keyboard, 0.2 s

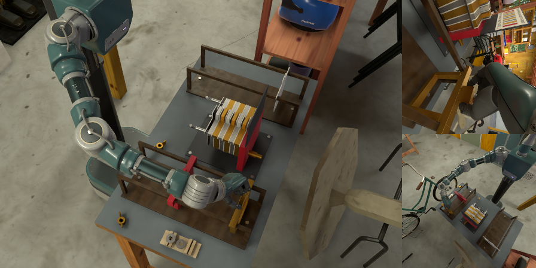R 129 1081 506, 53 82 -22, 40 -1 91, 20, tips 15 22 124, 14 70 125, 7 44 65, -10 41 57, -22 41 52. Base. Camera 2048, 0 82 57, 100 0 0

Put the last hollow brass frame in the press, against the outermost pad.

> r4 x15
